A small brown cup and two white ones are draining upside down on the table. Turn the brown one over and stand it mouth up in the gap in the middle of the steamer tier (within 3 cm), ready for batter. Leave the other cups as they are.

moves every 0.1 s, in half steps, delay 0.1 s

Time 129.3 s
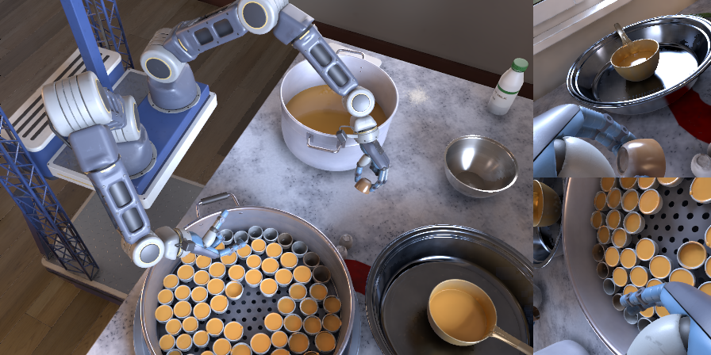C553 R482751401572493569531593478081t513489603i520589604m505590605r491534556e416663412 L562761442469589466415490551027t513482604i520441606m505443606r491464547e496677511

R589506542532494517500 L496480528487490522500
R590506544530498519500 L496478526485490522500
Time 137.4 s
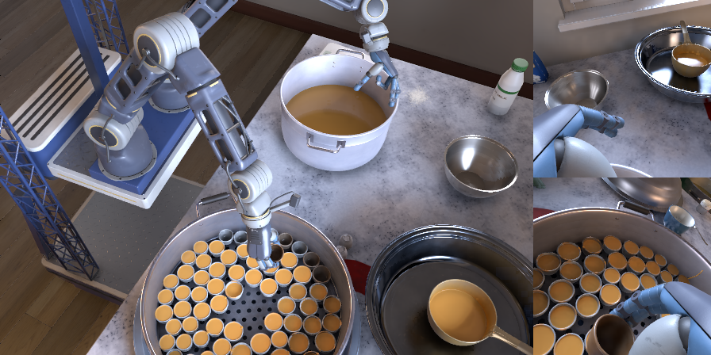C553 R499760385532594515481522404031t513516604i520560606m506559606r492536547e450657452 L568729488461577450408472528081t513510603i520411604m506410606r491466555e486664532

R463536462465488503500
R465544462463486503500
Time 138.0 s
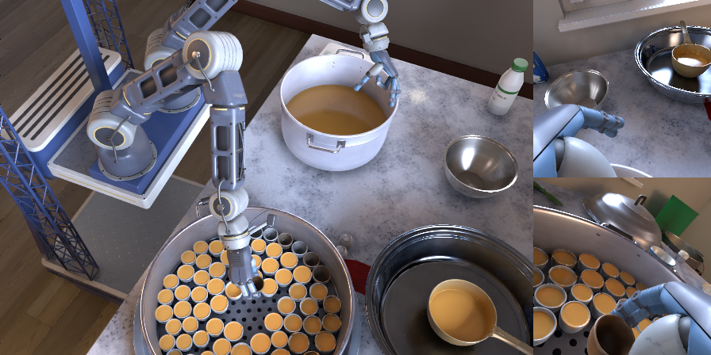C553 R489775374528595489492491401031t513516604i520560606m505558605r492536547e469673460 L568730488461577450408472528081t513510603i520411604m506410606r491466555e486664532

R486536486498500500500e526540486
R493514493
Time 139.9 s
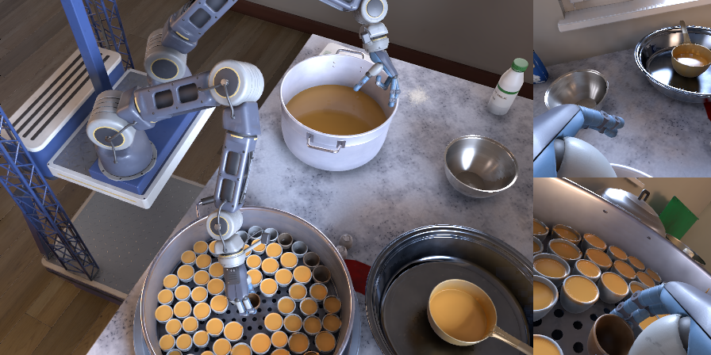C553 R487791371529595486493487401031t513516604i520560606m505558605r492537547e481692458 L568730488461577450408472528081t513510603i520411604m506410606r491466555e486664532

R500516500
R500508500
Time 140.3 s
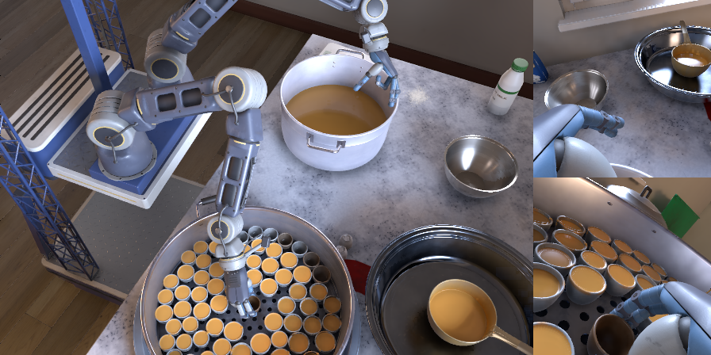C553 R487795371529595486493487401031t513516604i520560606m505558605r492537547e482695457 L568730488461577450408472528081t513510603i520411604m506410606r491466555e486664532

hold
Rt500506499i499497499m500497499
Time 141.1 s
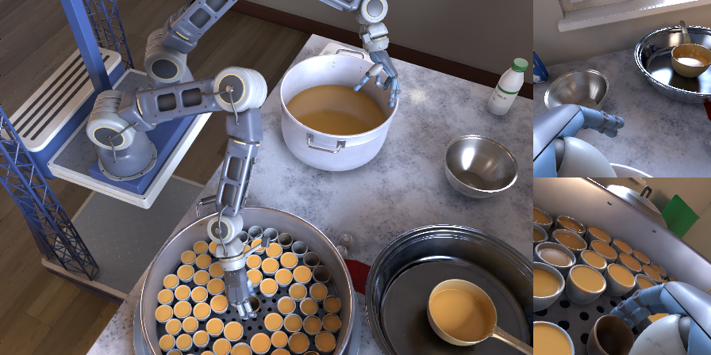C553 R487795371529595486493487401040t513511604i520565606m505564605r492536547e482695457 L568730488461577450408472528081t513510603i520411604m506410606r491466555e486664532

Rr500499505
Rt500501500r500499504
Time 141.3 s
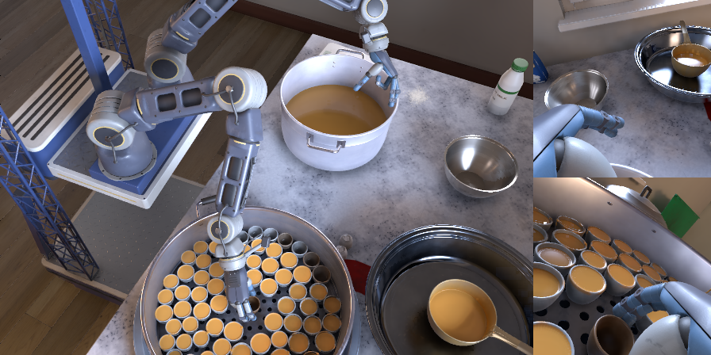C553 R487795371529595486493487401053t513506605i520571605m505571605r492535550e482695457 L568730488461577450408472528081t513510603i520411604m506410606r491466555e486664532

Rr500499504
R498488500
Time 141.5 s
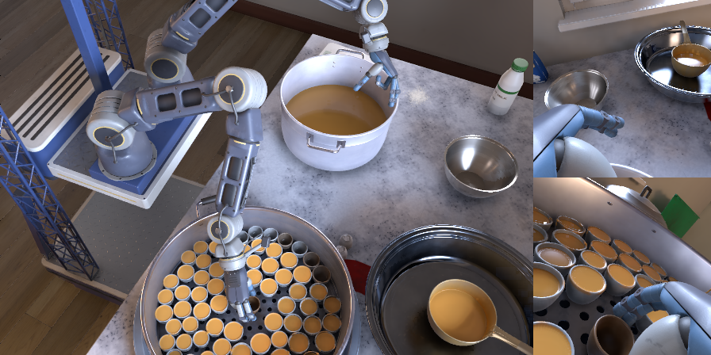C553 R487795371529595486493487401053t513506604i520572605m505571605r492535553e482695457 L568730488461577450408472528081t513510603i520411604m506410606r491466555e486664532

R498470500
R496448501
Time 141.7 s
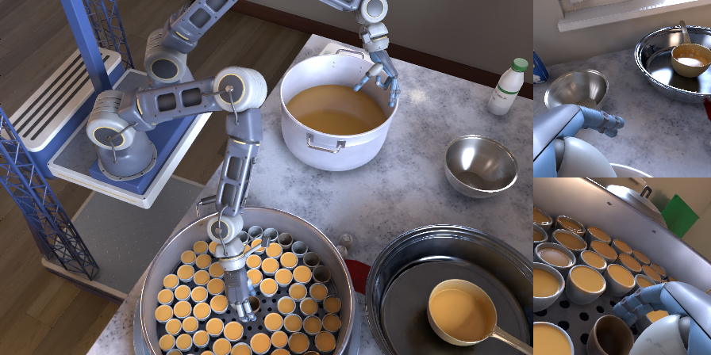C553 R487794371529595486493487401052t513507605i520572605m505571605r492534555e482694457 L568730488461577450408472528081t513510603i520411604m506410606r491466555e486664532

R495428503
R489412506
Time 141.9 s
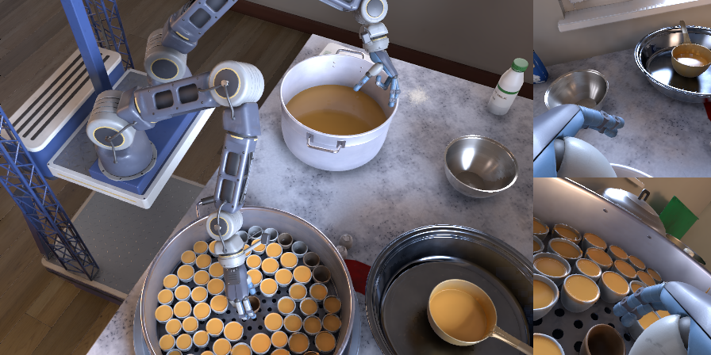C553 R487789371529595486493487401052t513507605i520572605m505571605r492534555e480689458 L568730488461577450408472528081t513510603i520411604m506410606r491466555e486664532

R481400507e442414520
R474398510
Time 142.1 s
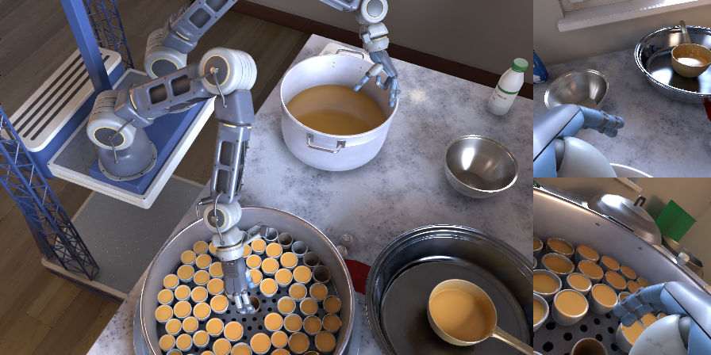C553 R486780371529595486493487401052t513507605i520572605m505571605r492534555e475681459 L568730488461577450408472528081t513510603i520411604m506410606r491466555e486664532

R474402514
R474414512
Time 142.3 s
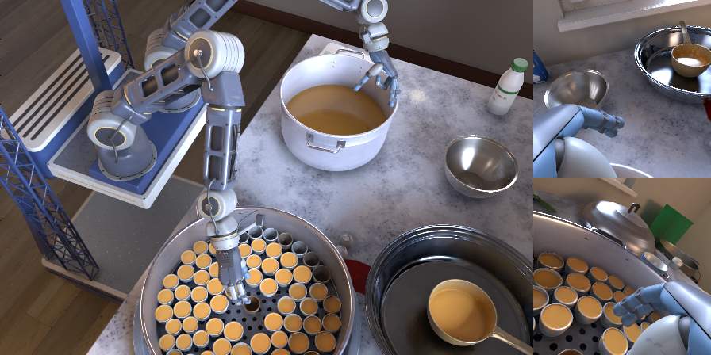C553 R484769372529595486493487401052t513507605i520572605m505571605r492534555e468671462 L568730488461577450408472528081t513510603i520411604m506410606r491466555e486664532

R476430509
R483454508
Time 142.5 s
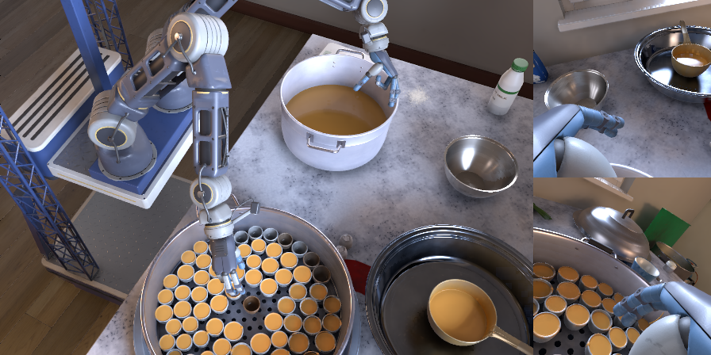C553 R481759374529595486493487401052t513507605i520572605m505571605r492534555e460663464 L568730488461577450408472528081t513510603i520411604m506410606r491466555e486664532

R493478505
hold
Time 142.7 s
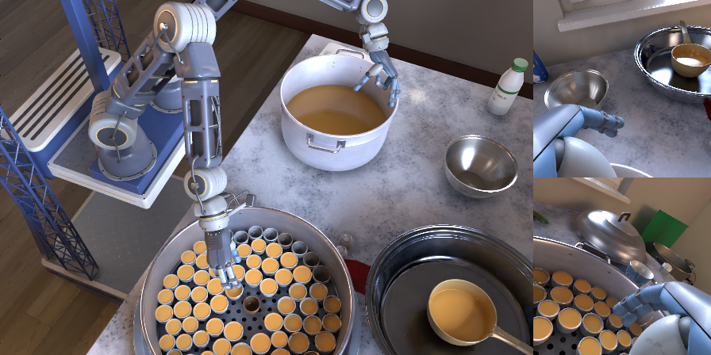C553 R479754375529595486493487401052t513507605i520572605m505571605r492534555e454659466 L568730488461577450408472528081t513510603i520411604m506410606r491466555e486664532

hold
hold
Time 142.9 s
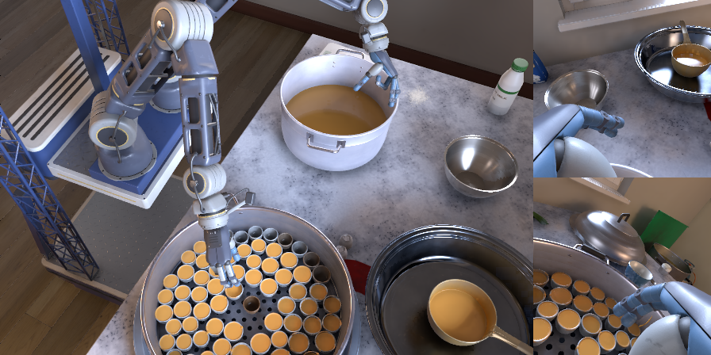C553 R479753375529595486493487401052t513507605i520572605m505571605r492534555e454659466 L568730488461577450408472528081t513510603i520411604m506410606r491466555e486664532

R498498500
hold
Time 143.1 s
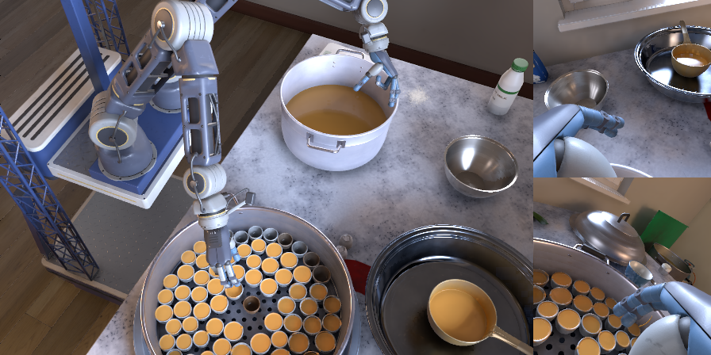C553 R479753375529595486493487401052t513507605i520572605m505571605r492534555e454659466 L568730488461577450408472528081t513510603i520411604m506410606r491466555e486664532

hold
hold
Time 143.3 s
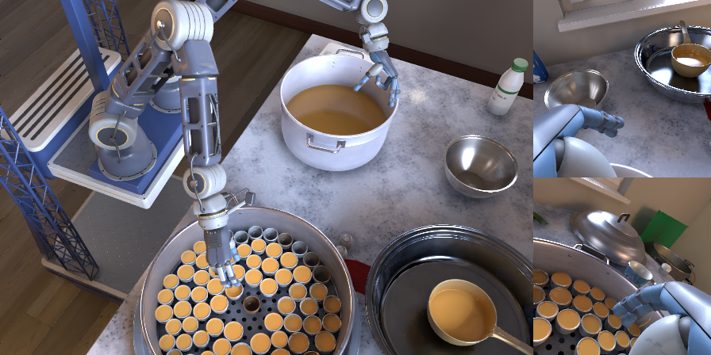C553 R479753375529595486493487401052t513507605i520572605m505571605r492534555e454659466 L568730488461577450408472528081t513510603i520411604m506410606r491466555e486664532

hold
hold
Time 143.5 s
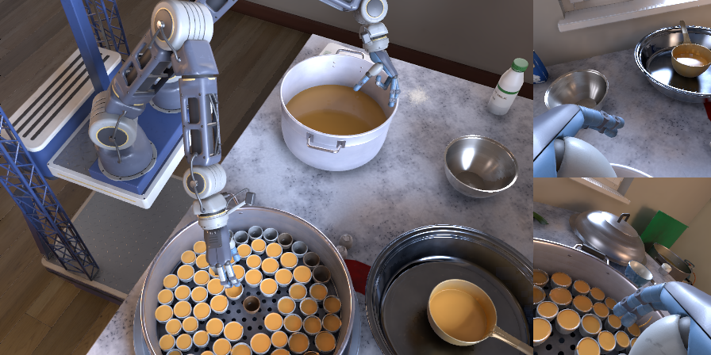C553 R479753375529595486493487401052t513507605i520572605m505571605r492534555e454659466 L568730488461577450408472528081t513510603i520411604m506410606r491466555e486664532

done
